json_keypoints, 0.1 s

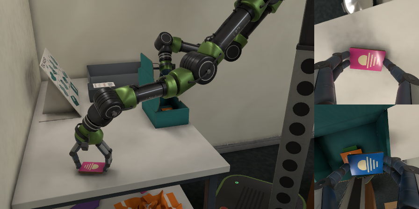R 480 206 907, 2 -1 -100, 61 -79 2, 75, tips 0 -48 145, 12 45 146, -12 45 146. L 459 776 823, -1 -1 -100, 90 43 -1, 75, tips 0 47 146, 12 -45 147, -12 -46 147. Base. Camera -126 1392 1375, 45 -81 -38, -88 -48 0
{"right": {"points": [478.0, 207.8, 1027.4, 451.1, 243.8, 906.3, 509.4, 168.3, 908.5], "thumb": [0.0, -47.5, 145.3], "index": [11.5, 45.0, 146.4], "middle": [-11.5, 44.9, 146.5]}, "left": {"points": [459.9, 776.9, 943.4, 501.7, 797.0, 822.9, 415.7, 755.6, 823.9], "thumb": [0.0, 46.9, 145.5], "index": [11.5, -45.5, 146.9], "middle": [-11.5, -45.8, 146.9]}, "base": [0.0, 0.0, 0.000]}

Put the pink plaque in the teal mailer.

{"right": {"points": [445.8, 238.1, 1006.0, 419.0, 264.6, 885.1, 476.2, 207.9, 886.9], "thumb": [0.0, -37.7, 145.2], "index": [11.5, 37.2, 146.2], "middle": [-11.5, 36.7, 146.4]}, "left": {"points": [451.9, 764.2, 968.5, 487.4, 780.6, 848.0, 414.0, 746.4, 849.0], "thumb": [0.0, 38.1, 145.5], "index": [11.5, -37.1, 146.4], "middle": [-11.5, -38.6, 146.9]}, "base": [0.1, 0.0, 0.000]}
